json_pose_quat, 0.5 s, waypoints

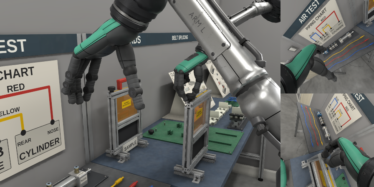R 402 43 276, 0 -1 -100, 71 71 -1, 11, tips 11 30 124, 24 60 126, 6 53 124, -10 43 56, -22 42 51. L 382 458 360, 0 0 -100, -100 0 0, 96, tips 15 12 123, 21 -106 124, 4 -106 125, -13 -107 122, -28 -104 102. Base. Camera 104 806 465, 51 -83 -21, -85 -52 -2
{"right": {"position": [0.402, 0.043, 0.276], "rotation": [0.000, 0.381, 0.924, -0.003], "gripper": 0.011, "thumb": [0.011, 0.030, 0.124], "index": [0.024, 0.060, 0.126], "middle": [0.006, 0.053, 0.124], "ring": [-0.010, 0.043, 0.056], "little": [-0.022, 0.042, 0.051]}, "left": {"position": [0.382, 0.458, 0.360], "rotation": [0.001, 0.707, -0.708, -0.002], "gripper": 0.096, "thumb": [0.015, 0.012, 0.123], "index": [0.021, -0.106, 0.124], "middle": [0.004, -0.106, 0.125], "ring": [-0.013, -0.107, 0.122], "little": [-0.028, -0.104, 0.102]}, "base": [0.000, 0.000, 0.000]}

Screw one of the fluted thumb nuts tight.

{"right": {"position": [0.398, 0.045, 0.276], "rotation": [0.003, 0.803, 0.597, -0.002], "gripper": 0.000, "thumb": [0.021, 0.040, 0.122], "index": [0.022, 0.051, 0.123], "middle": [0.006, 0.050, 0.123], "ring": [-0.010, 0.043, 0.055]}, "left": {"position": [0.381, 0.459, 0.359], "rotation": [0.001, 0.707, -0.708, 0.000]}}
